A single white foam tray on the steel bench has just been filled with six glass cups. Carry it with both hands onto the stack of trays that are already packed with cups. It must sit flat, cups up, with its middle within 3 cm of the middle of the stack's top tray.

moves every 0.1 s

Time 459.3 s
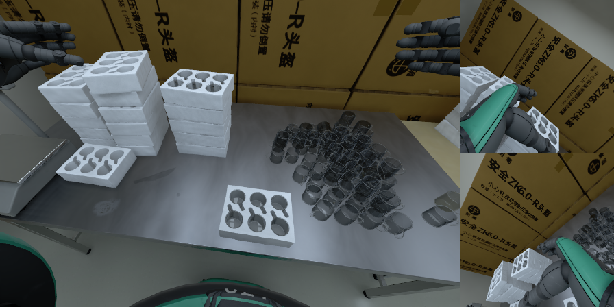C547 R559516317410515540543524587096t515488623i521606624m504606625r487607622l472604602e609580242 L425527340579520558555518419096t515512623i521394624m504394625r487393622l472396602e384577228

hold
Rt507504501i500503499m500501500
Rt537527501i501509496m500509499r500504499
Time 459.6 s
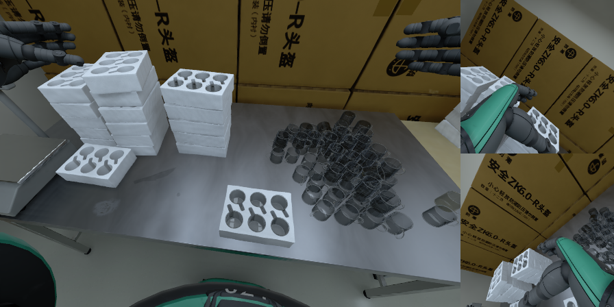C547 R559516317410515540543524587096t517489623i521606624m504606625r487607622l472604602e609580242 L425527340579520558555518419096t515512623i521394624m504394625r487393622l472396602e384577228

Rt557557487i503525486m500522495r499513495l497504497
Rt549581466i505530479m500538483r497528485l494509493
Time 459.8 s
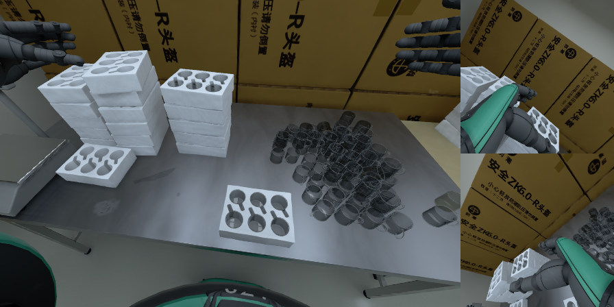C547 R559516317410515540543524587087t554514623i522616620m504618624r487612620l471605602e609580242 L425527340579520558555518419096t515512623i521394624m504394625r487393622l472396602e384577228

Rt508585454i504527478m500534480r496530480l490516486
Rt484559465i503515485m501521484l491516485
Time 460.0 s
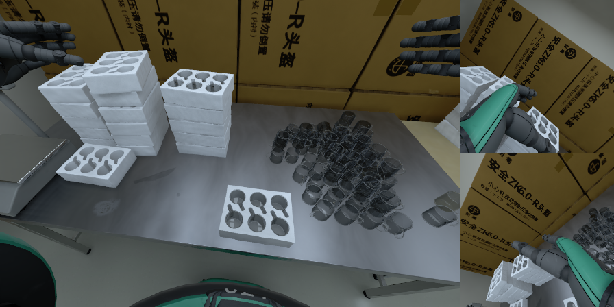C547 R559516317410515540543524587052t579573593i525635606m504645610r485634608l466612597e609580242 L425527340579520558555518419096t515512623i521394624m504394625r487393622l472396602e384577228

Rm501509492r498510491l494510489
Rt489510495r499505495
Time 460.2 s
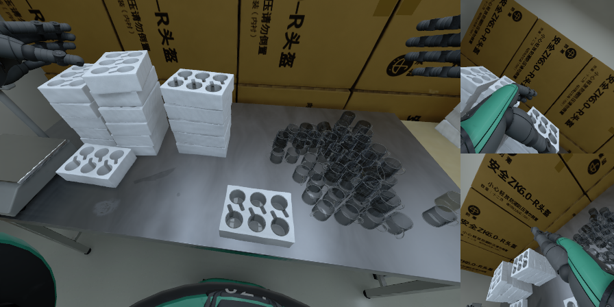C547 R559516317410515540543524587033t565597578i526640602m504652604r483641601l462620590e609580242 L425527340579520558555518419096t515512623i521394624m504394625r487393622l472396602e384577228

Rt493504499m500501499l499503496
Rm500501499l499503497 Lt507496501i500497499m500499500
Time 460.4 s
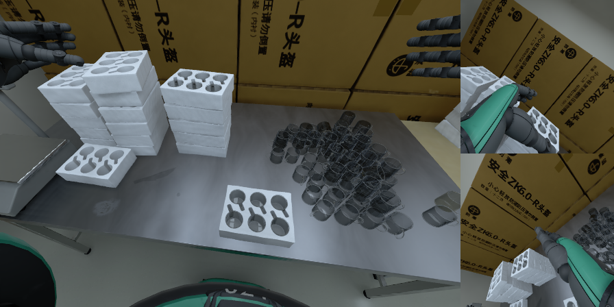C547 R559516317410515540543524587030t558602576i527640601m505654602r483645598l461620589e609580242 L425527340579520558555518419096t515512623i521394624m504394625r487393622l472396602e384577228

Rt497502499 Lt537474501i501491496m500491499r500496499
Rl499502497 Lt557443487i503475486m500478495r499487495l497496497
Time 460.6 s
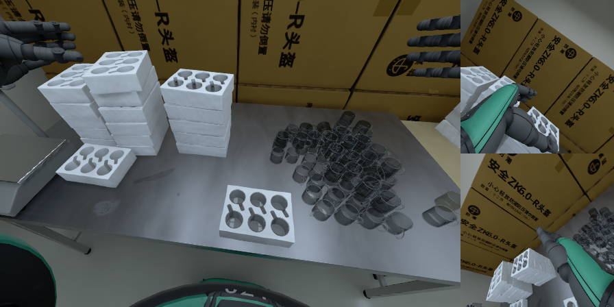C547 R559516317410515540543524587029t556603575i527640601m505655601r483645597l460622586e609580242 L425527340579520558555518419096t529505625i521391623m504391625r487392621l472396602e384577228

Rt501500499m500501499l500502497 Lt548419466i505470479m500462483r497472485l494491493
Rl500500499 Lt508414454i504473478m500466480r496470480l490484486
